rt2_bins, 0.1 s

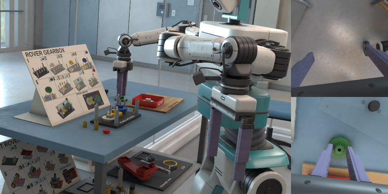R 312 -599 882, 0 0 -100, -59 -81 0, 34. L 314 516 994, 0 0 -100, 0 -100 0, 128. Base. Camera 756 1340 1351, -27 -93 -23, -96 26 8

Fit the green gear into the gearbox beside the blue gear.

0 128 128 126 128 128 128 254 128 128 128 128 128 128 0 128 128 128
